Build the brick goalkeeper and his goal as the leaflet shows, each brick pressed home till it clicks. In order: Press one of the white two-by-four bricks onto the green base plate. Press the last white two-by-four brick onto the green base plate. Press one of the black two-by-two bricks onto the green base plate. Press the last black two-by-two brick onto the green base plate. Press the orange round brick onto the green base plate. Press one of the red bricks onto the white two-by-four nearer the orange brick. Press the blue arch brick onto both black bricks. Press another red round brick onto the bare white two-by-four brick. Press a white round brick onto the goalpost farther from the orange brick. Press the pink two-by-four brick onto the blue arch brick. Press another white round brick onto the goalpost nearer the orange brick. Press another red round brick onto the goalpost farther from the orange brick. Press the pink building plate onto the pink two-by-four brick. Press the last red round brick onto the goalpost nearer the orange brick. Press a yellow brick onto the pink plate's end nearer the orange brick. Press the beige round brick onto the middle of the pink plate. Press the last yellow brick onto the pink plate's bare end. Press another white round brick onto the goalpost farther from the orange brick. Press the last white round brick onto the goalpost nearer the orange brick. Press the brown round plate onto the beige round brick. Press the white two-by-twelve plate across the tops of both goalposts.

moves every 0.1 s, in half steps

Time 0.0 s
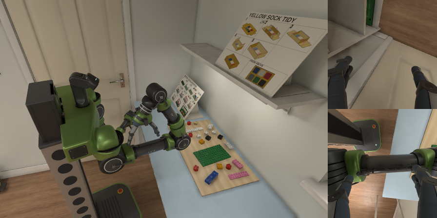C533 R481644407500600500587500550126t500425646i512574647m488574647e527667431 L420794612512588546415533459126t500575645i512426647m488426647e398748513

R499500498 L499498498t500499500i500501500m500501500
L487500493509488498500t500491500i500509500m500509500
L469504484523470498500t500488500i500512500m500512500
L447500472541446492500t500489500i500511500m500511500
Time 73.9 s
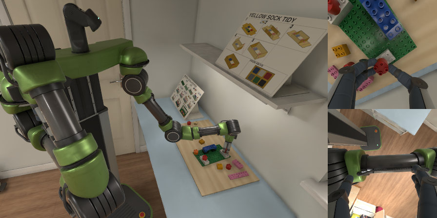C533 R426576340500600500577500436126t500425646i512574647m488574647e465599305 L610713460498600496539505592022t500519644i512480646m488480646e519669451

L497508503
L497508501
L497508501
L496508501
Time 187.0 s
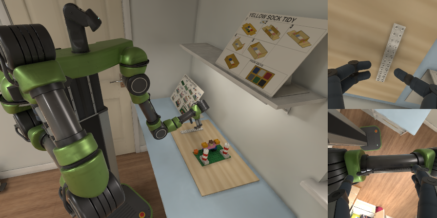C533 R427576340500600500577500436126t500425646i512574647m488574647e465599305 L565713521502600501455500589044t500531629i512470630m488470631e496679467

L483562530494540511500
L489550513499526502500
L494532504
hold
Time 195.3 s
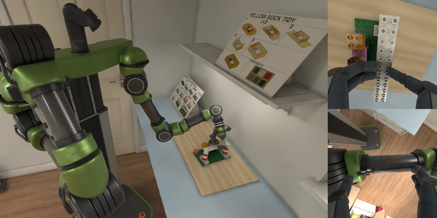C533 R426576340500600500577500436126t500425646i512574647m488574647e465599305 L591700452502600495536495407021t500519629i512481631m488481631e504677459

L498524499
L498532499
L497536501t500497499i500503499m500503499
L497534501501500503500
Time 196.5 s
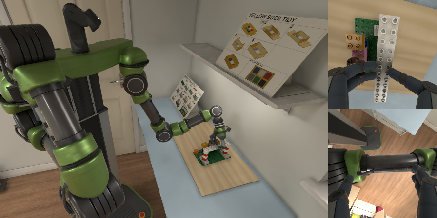C533 R426576340500600500577500436126t500425646i512574647m488574647e465599305 L591701452501600496536496407021t500520628i512481630m488481630e504677459

L496498499t500497500i500502500m500502500
L496496499t500499500i500501500m500501500
L496490499t500501500i500499500m500499500
L497482501t500503500i500498500m500498500
L497460501t500504500i500496500m500496500
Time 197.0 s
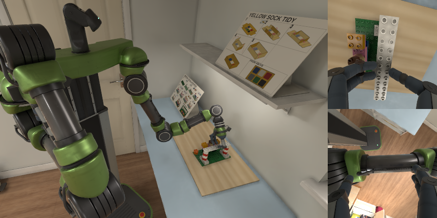C533 R426576340500600500577500436126t500425646i512574647m488574647e465599305 L591699452501600496536496407024t500521629i512480630m488480630e505677459

L490440503t500511500i500489500m500489500
L467426510499496496500i500489500m500489500
L436426521496492492500t500507500
L394440532492488485500t500503501
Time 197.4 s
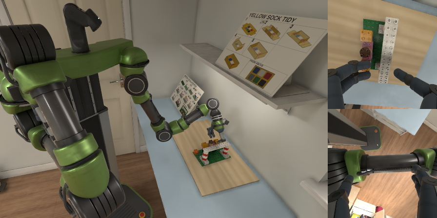C533 R427576340500600500577500436126t500425646i512574647m488574647e465599305 L585687454504600495539494408045t500531629i512469631m488469631e504677460

L365458543492486480500t500502501
L359480541492486480500
L373496537494488485500
L406510527497492490500
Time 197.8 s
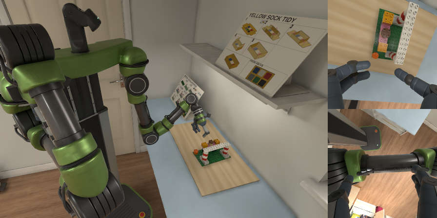C533 R426576340500600500577500436126t500425646i512574647m488574647e465599305 L562684461517598491545485412047t500533630i512469631m488469631e483683459

L437516519
L467514510
hold
L495502503
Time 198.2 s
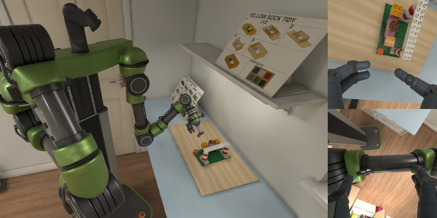C533 R426576340500600500577500436126t500425646i512574647m488574647e465599305 L557686463518598491546484412047t500533630i512469631m488469631e474684456

hold
hold
hold
hold
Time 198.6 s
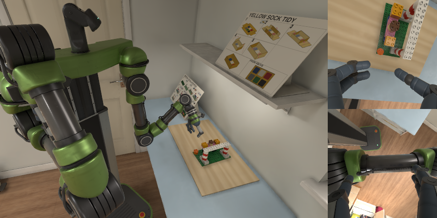C533 R426576340500600500577500436126t500425646i512574647m488574647e465599305 L556686463517598491546484412047t500533630i512469631m488469631e474684456

hold
hold
hold
hold
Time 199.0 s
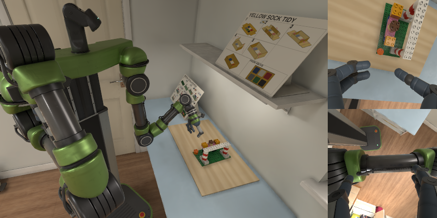C533 R426576340500600500577500436126t500425646i512574647m488574647e465599305 L557686463517598491546484412047t500533630i512469631m488469631e474684456

done
